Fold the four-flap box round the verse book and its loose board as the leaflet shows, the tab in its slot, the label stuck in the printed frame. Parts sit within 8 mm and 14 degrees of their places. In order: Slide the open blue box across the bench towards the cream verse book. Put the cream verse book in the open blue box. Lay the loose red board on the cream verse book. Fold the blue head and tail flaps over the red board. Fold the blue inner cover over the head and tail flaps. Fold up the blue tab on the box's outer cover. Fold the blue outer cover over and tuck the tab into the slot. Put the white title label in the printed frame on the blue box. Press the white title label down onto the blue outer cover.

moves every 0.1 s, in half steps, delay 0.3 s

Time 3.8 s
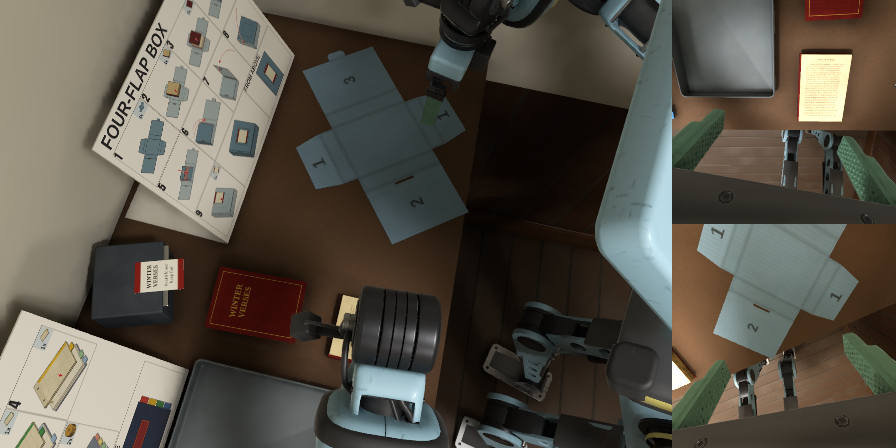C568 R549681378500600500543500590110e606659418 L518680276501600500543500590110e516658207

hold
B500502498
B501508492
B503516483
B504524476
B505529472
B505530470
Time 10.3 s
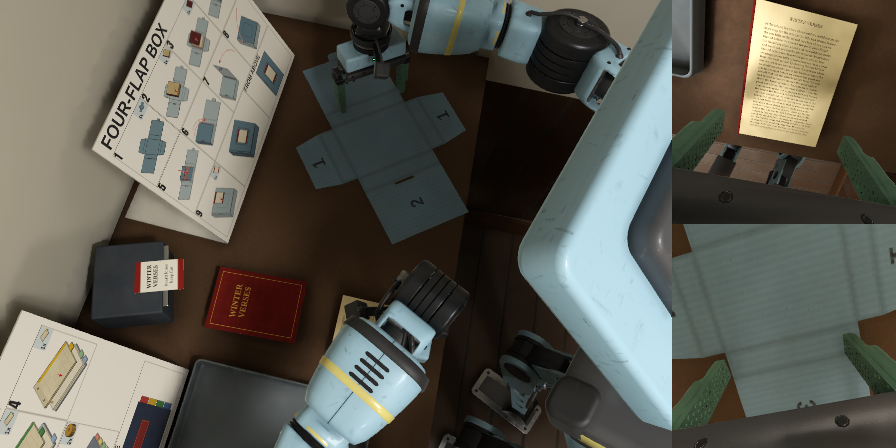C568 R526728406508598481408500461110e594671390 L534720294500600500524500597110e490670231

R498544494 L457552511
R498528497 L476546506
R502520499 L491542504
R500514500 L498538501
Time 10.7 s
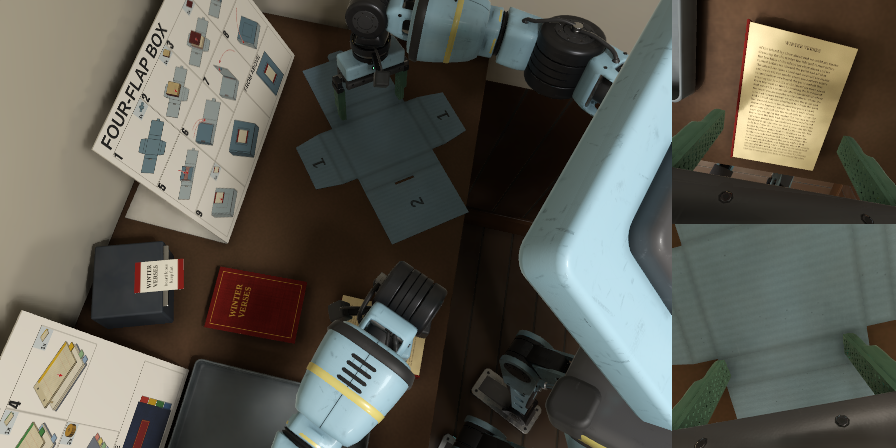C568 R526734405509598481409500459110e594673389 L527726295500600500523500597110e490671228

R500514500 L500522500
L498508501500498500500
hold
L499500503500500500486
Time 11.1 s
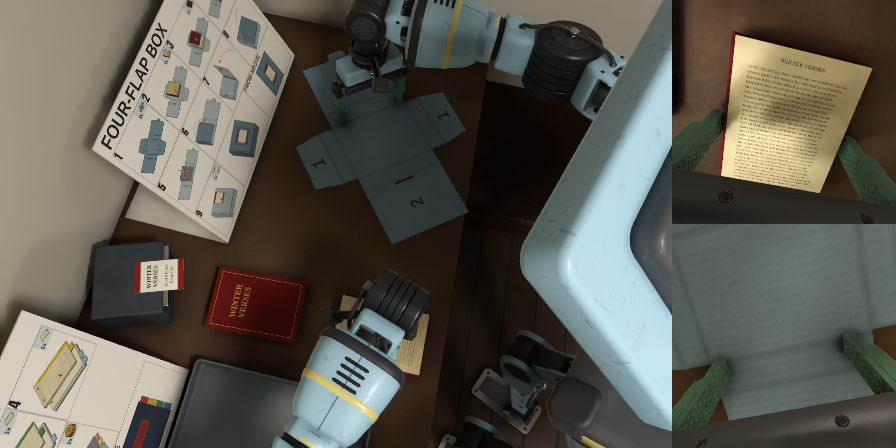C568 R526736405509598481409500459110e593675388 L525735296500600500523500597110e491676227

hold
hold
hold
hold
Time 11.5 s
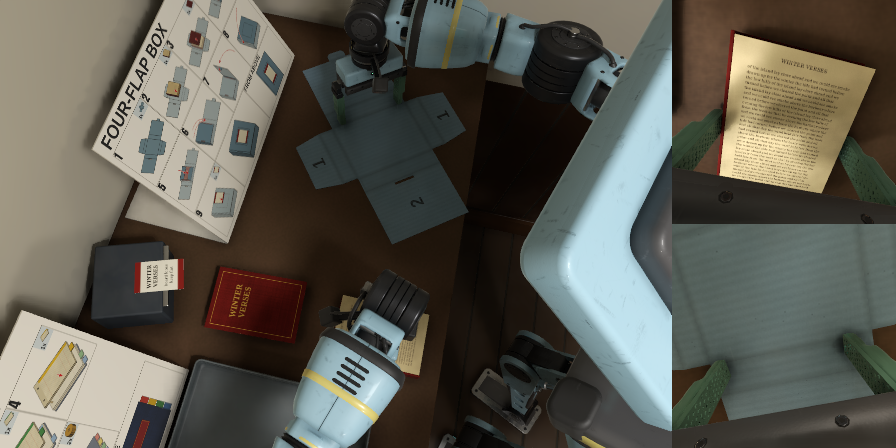C568 R526736405509598481409500459110e593675388 L525735296500600500523500597104e491677227

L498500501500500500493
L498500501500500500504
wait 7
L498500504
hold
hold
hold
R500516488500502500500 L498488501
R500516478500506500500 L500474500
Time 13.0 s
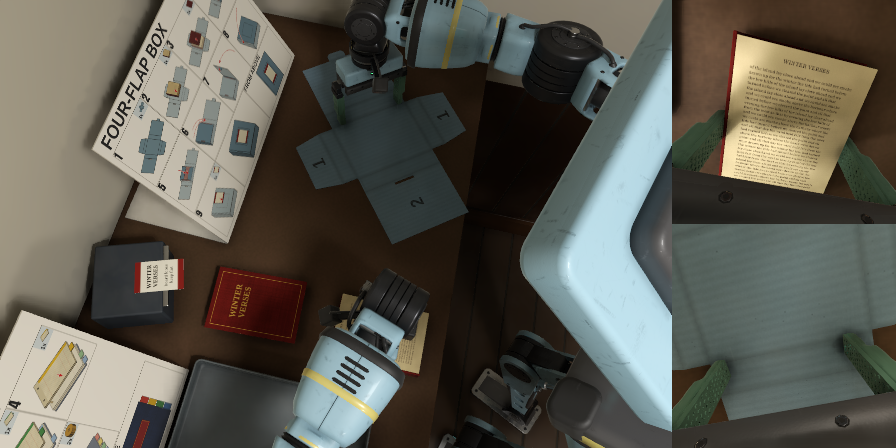C568 R526736405509598481409500459110e593675388 L525735296500600500523500597103e491677227

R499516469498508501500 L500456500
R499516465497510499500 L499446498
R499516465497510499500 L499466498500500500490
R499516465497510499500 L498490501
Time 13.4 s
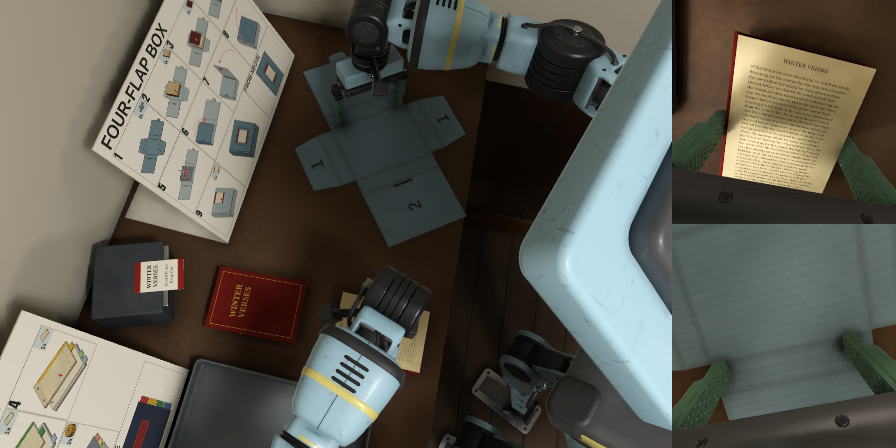C568 R526736403508598482408500462110e595675390 L525731296500600500523500597104e491675227

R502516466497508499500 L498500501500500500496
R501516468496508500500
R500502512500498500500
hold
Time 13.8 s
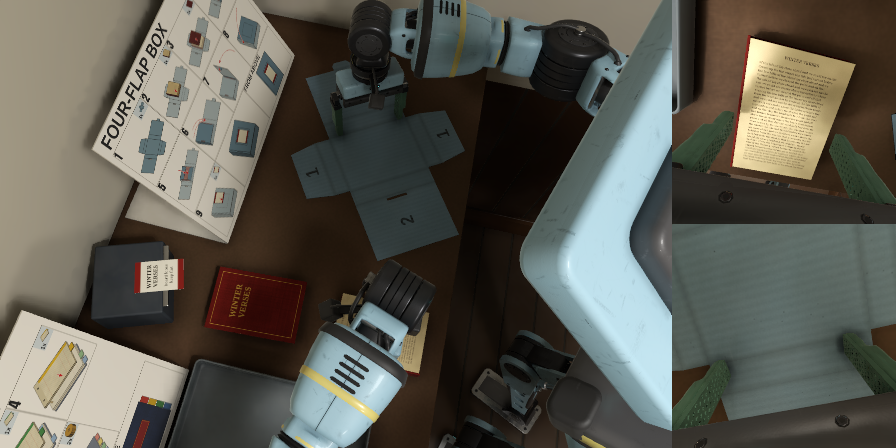C568 R525736396506598482405500469110e597677391 L525725296500600500523500597095e490672227

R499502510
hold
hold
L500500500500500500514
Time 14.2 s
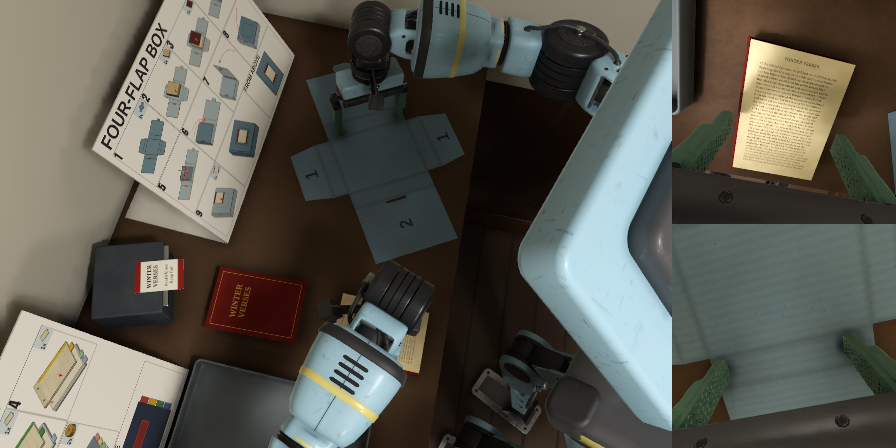C568 R525736397506598482405500468110e597677391 L525725296500600500523500597096e490672227

hold
hold
hold
L500508500
L499520503
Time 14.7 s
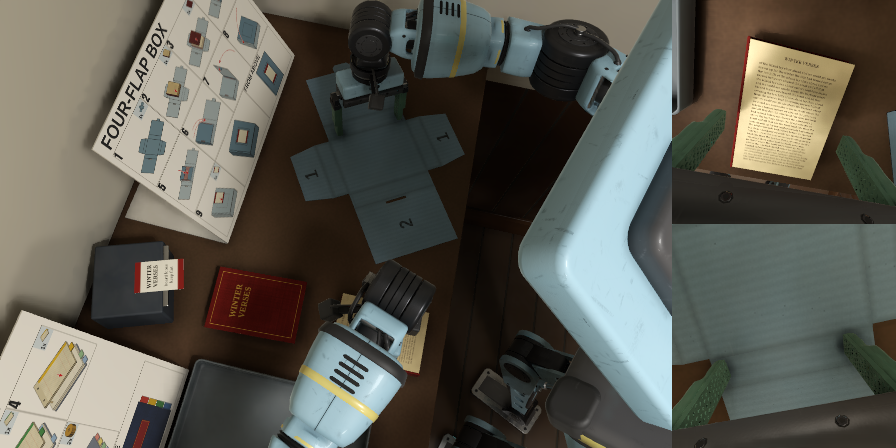C568 R525736397506598482405500468110e597677391 L525725296500600500523500597110e490672227

L499530503499500498500
L501532502
L500530500
L500530500
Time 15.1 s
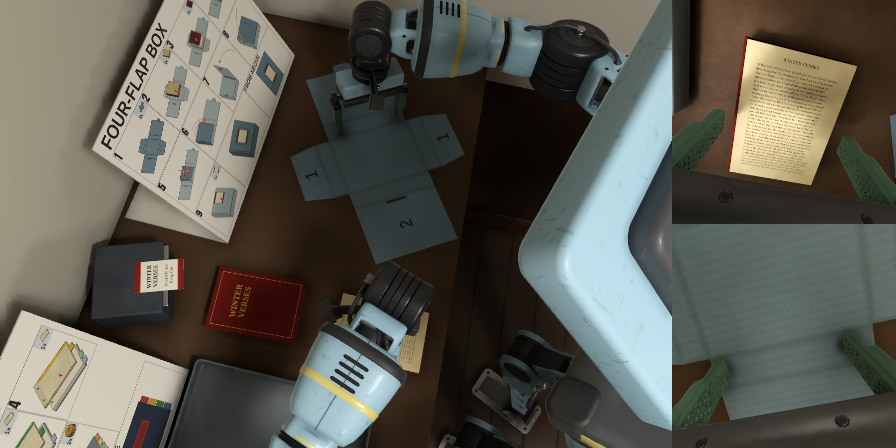C568 R525736397506598482405500468110e597677391 L525728296500600500523500597110e490673227

L500524500
hold
L500502500
L500500500500500500485
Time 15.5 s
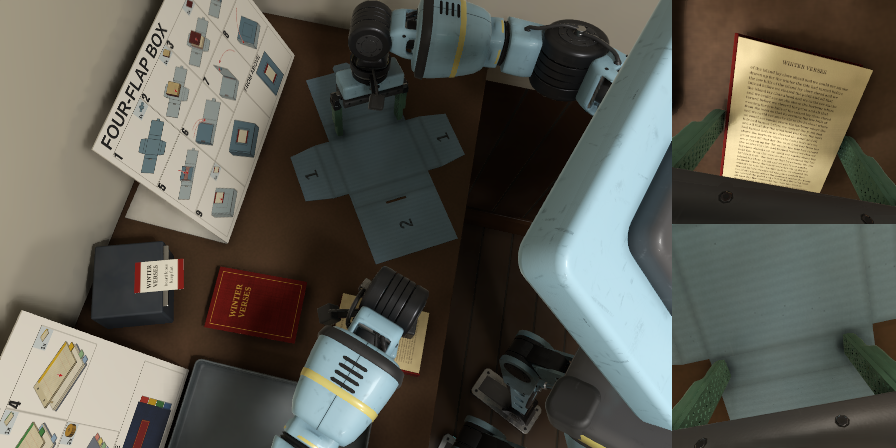C568 R525736397506598482405500468110e597677391 L525735296500600500523500597110e491677227

hold
hold
hold
hold
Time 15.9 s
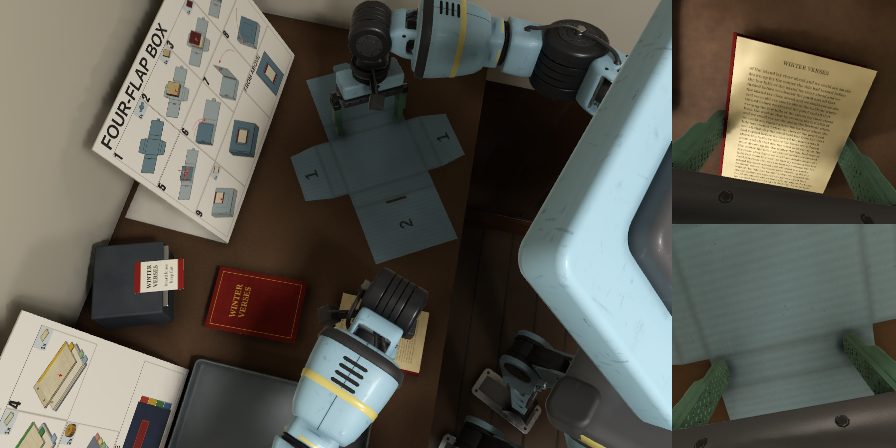C568 R525736397506598482405500468110e597677391 L525735296500600500523500597103e491677227

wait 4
L502500499
hold
hold
hold
R500506500 L500490500
R499512498 L500476500
R500512488500504500500 L498456501
R499512477499508498500 L498446501
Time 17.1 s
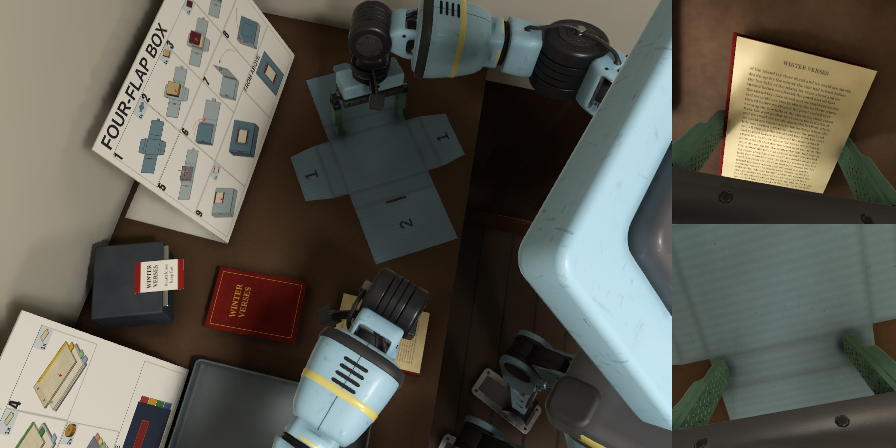C568 R525736397506598482405500468110e597677391 L525735296500600500523500597103e491677227

R500512471497508499500 L498462501
R501512468497508499500 L500486500
R501512468497510499500
R501512468497510499500
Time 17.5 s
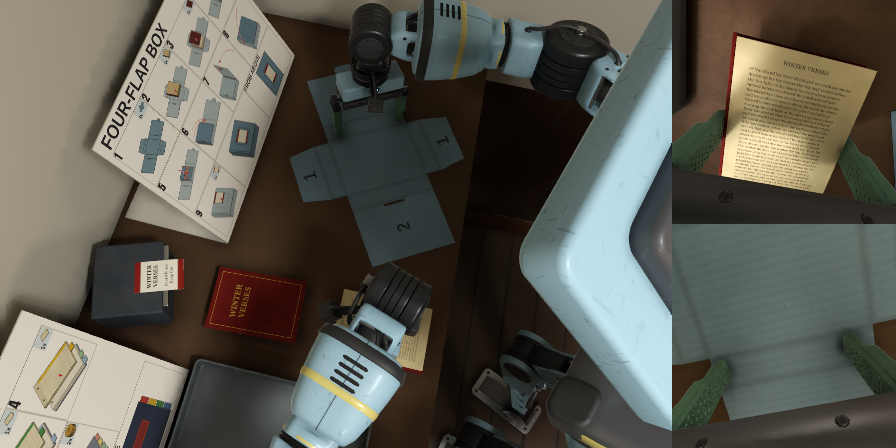C568 R525736395506598483404501471110e598678391 L525727296500600500523500597103e491674227

R501512468500510500500
R500512467500510500500
R499512469497510499500
R499512469497508499500
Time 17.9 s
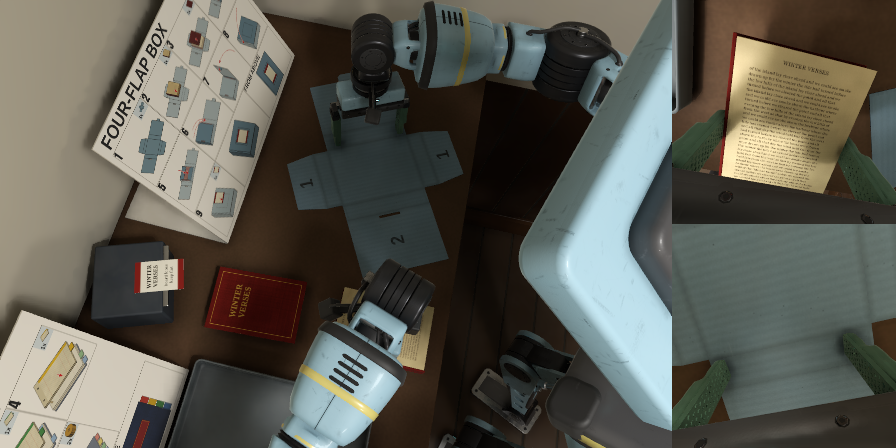C568 R525736390505598482403500477110e599679392 L525725296500600500523500597103e490673227

R501512468497508499500
R500512467497510499500
R500512467497510499500
R500512467497510499500
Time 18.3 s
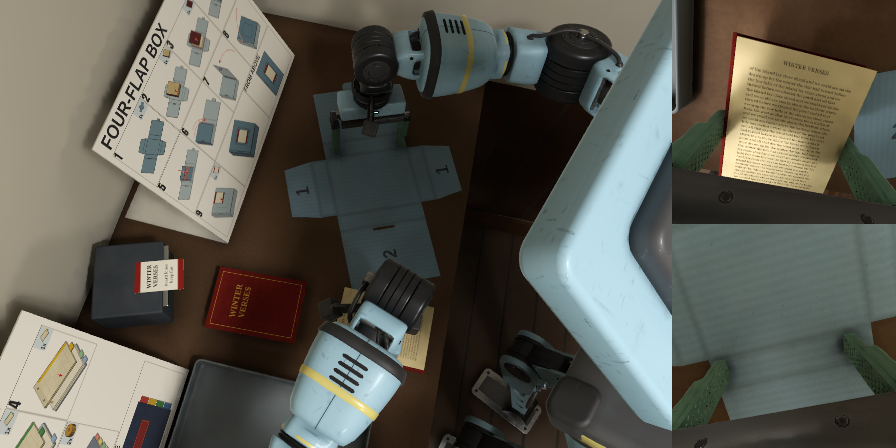C568 R525736384503598482401500484110e600680392 L525725296500600500523500597103e490673228

R501512468497510499500
R501514468497510499500e503504501
R501514468498508501500e502504499 Le498492501
R501514468498508501500
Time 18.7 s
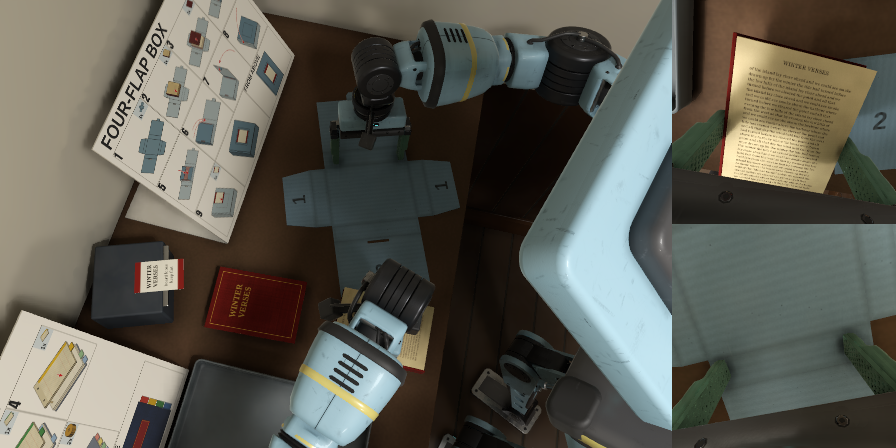C568 R525736378502598482400501492110e600682392 L525725296500600500523500597103e490673228

R500514467497510499500
R500514467497510499500
R500514467497510499500
R500514467497510499500
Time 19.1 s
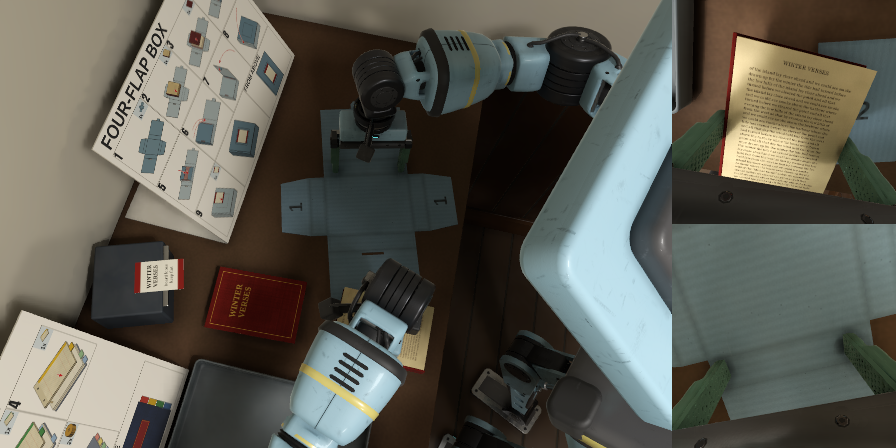C568 R525736372501598482400500498110e601682392 L525725296500600500523500597103e490672228

R500514467497510499500
R500514467497508499500
R500514467497508499500
R500514467498510501500
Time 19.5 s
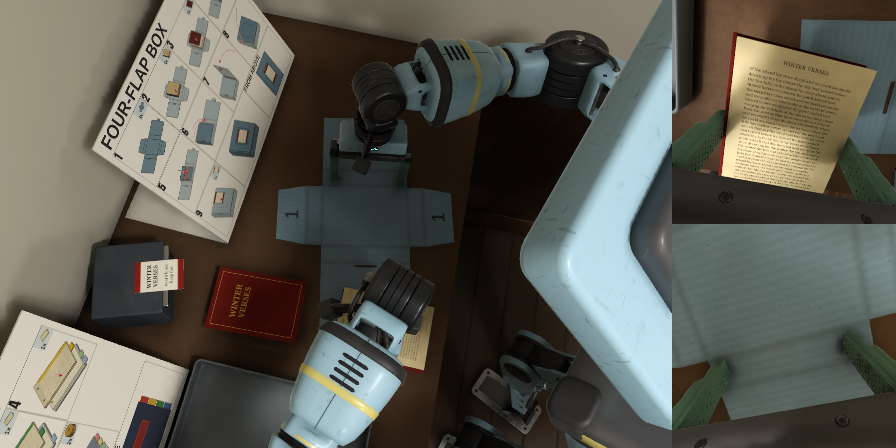C568 R524736367499598482400500506110e600683391 L525725296500600500523500597103e490672228

R502514466498510501500
R500514467497508499500
R500514467497510499500
R502514470498510501500
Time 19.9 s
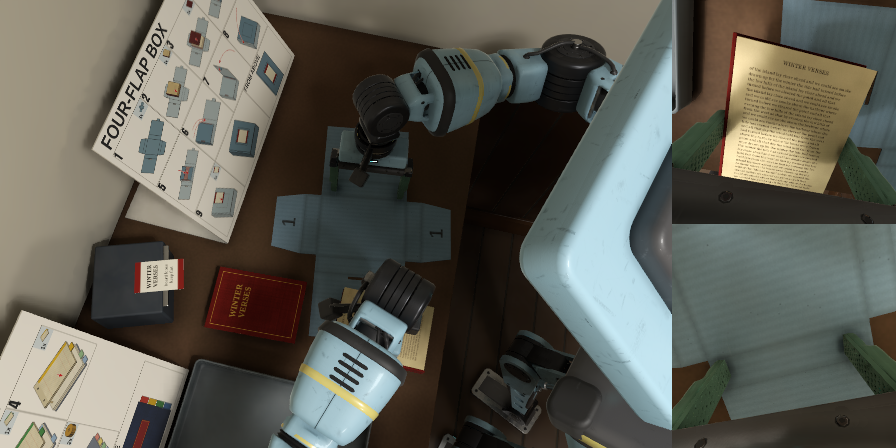C568 R524736360498598482401500514110e599684390 L525725296500600500523500597103e490672228

R501514480
R500514488
hold
hold
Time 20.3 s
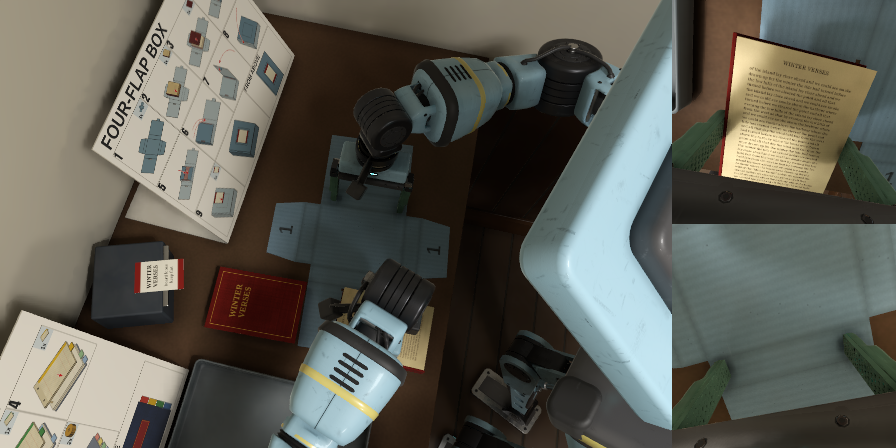C568 R524736355497598482402500520110e599685389 L525725296500600500523500597103e490672228

R501500497
R503482501498500501487 L497500507
R517456508500500500500 L492500543
R539442515499500498460 L488502584500498500500
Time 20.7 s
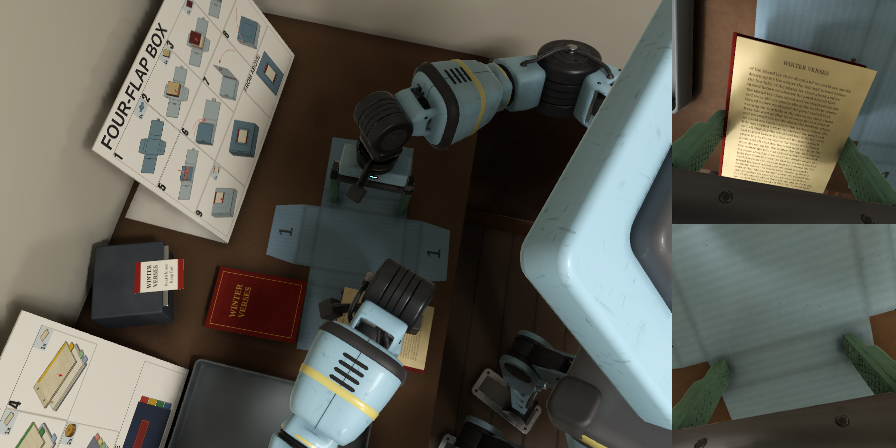C568 R524736354497598482402501520110e598685389 L525725296500600500523500597103e490672228

R567456526501498497468e549476542 L485504602500496500500
R591476534501496494460 L484504604501494502500
R600484537503494493464 L484502604501494502500
R602484536503494493460 L484504601
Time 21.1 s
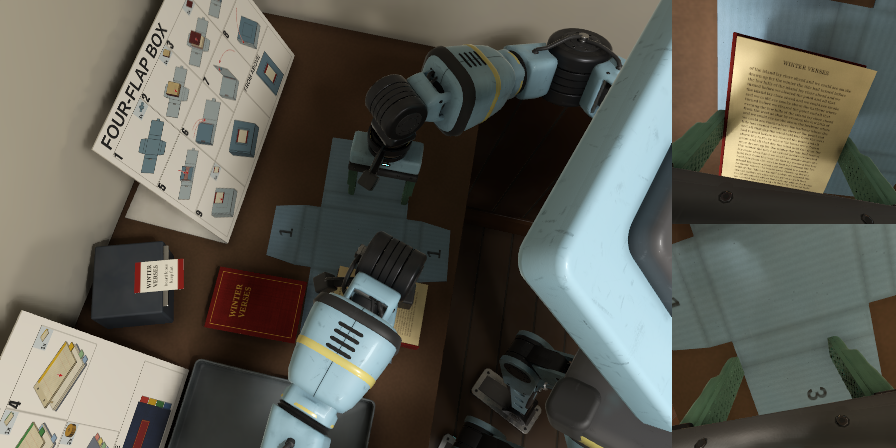C568 R530727356498598482402501520076e601683392 L523726308501600499522500598103e491673236

R602486536502494492461 L486512588502496499500e528500570
R594486535502496492500 L488520570e526500555
R559492521 L492514539501498502500
R520498506 L498504511
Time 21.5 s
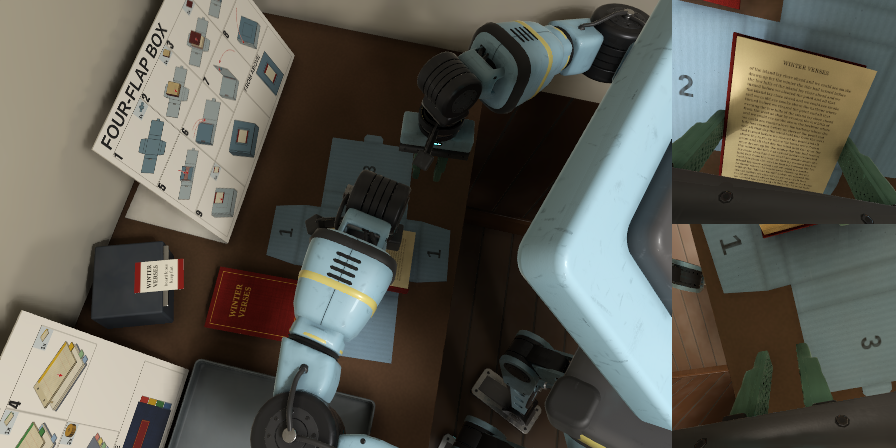C568 R552723364502599484401505516018e619680402 L520728330500600499518501598103e497673255

hold
R497500499500498500500
hold
hold
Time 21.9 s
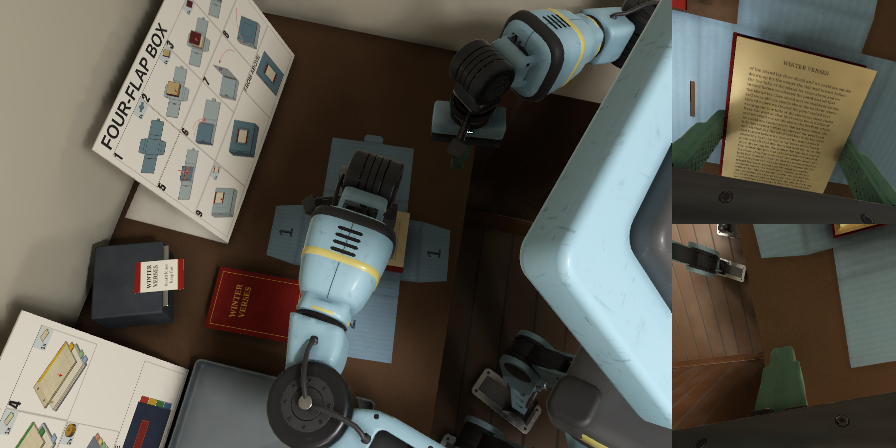C568 R562721368505599485401507515000e630678405 L519730337500600500517500599103e501673263

L497512502500498500500
L496524505
L498524504500498500500
L498516501500498500514
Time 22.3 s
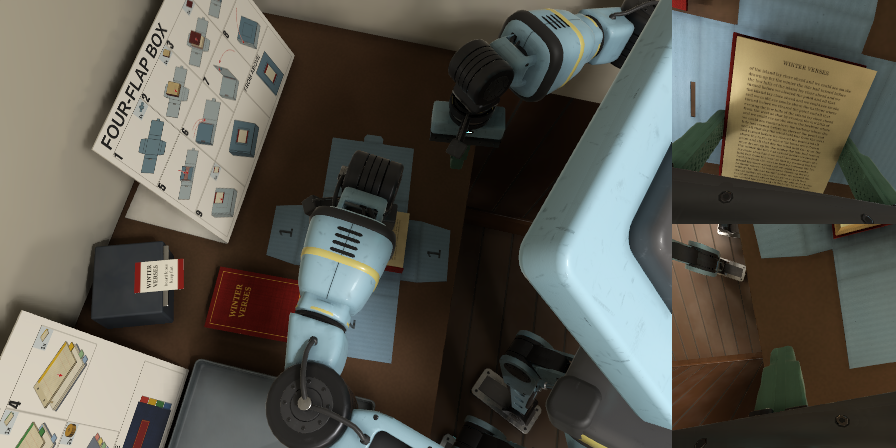C568 R562721368505599485401507514000e630678405 L519730337500600500516500599103e501673263

L500508500
hold
hold
hold
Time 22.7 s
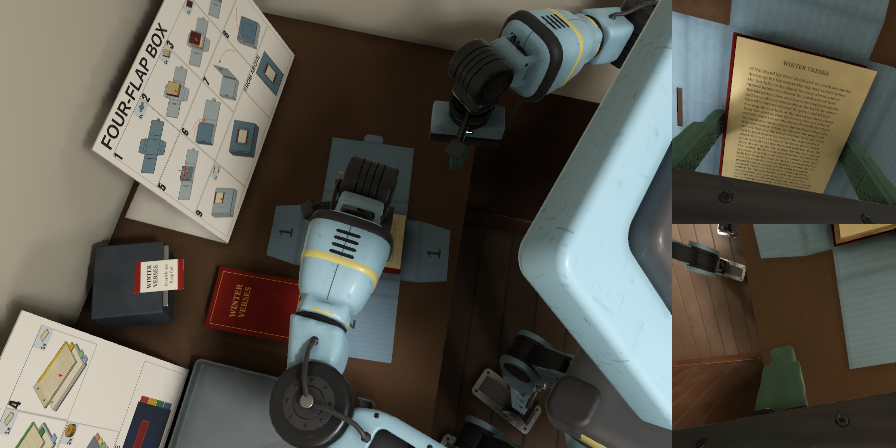C568 R562721368505599485401507514000e630678405 L518735338500600500515500599110e501676263

hold
L500474500
L499448498
L489444490
L476456477500502500500
L454472458e475480454
